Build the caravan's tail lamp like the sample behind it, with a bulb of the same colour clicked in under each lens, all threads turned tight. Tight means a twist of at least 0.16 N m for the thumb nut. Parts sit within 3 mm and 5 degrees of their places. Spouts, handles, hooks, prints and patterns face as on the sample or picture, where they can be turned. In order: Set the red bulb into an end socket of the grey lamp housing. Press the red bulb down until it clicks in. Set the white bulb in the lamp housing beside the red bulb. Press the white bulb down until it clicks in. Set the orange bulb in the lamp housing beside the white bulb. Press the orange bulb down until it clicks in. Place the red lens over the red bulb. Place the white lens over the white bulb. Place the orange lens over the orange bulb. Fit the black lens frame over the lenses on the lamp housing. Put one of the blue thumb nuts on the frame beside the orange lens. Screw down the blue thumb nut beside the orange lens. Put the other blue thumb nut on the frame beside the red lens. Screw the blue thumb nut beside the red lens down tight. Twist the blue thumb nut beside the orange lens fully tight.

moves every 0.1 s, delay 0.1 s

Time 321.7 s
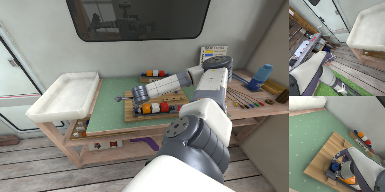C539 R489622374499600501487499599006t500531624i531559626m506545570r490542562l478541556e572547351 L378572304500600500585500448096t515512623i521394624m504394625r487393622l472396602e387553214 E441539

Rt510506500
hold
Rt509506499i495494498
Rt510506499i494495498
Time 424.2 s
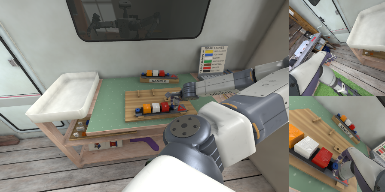C539 R548622381500600501487499599009t512530624i517564625m507545570r490541562l479541556e601526310 L378571304500600500585500448096t515512623i521394624m504394625r487393622l472396602e387553214 E441539

Rt503498499i499503500
Rt502496499i499505500
Rt498497500i501503500
Rt491500500i508501500
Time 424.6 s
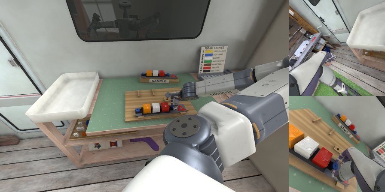C539 R548622381500600501487499599015t516526624i515568625m507545570r490541562l479541556e601526310 L378571304500600500585500448096t515512623i521394624m504394625r487393622l472396602e387553214 E441539

Rt485504500i513496500
Rt486508500i514493500
Rt492508500i508492500
Rt500509500i500492499
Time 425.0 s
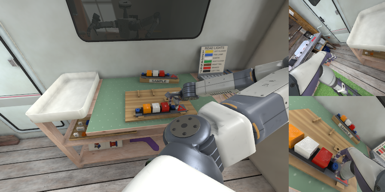C539 R548622381500600501487499599010t502529624i528565625m507545570r490541562l479541556e601526310 L378571304500600500585500448096t515512623i521394624m504394625r487393622l472396602e387553214 E441539

Rt507510499i495490498
Rt508510499i494490497
Rt508506500i495493498
Rt509505500i495494498
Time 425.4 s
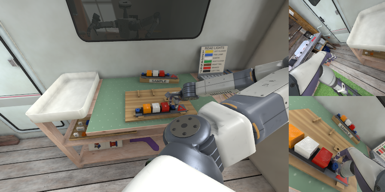C539 R548622381500600501487499599000t501536624i528558625m507545570r490541562l479541556e601526310 L378571304500600500585500448096t515512623i521394624m504394625r487393622l472396602e387553214 E441539

Rt510505499i495494498
Rt510506498i494494497
Rt511506498i494494497
Rt511508497i494493497
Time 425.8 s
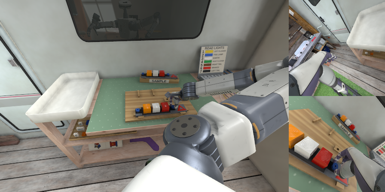C539 R548622381500600501487499599006t506532625i523562626m507545570r490541562l479541556e601526310 L378571304500600500585500448096t515512623i521394624m504394625r487393622l472396602e387553214 E441539

Rt510509497i495492497
Rt509510497i496491497
hold
Rt503499499i499502500
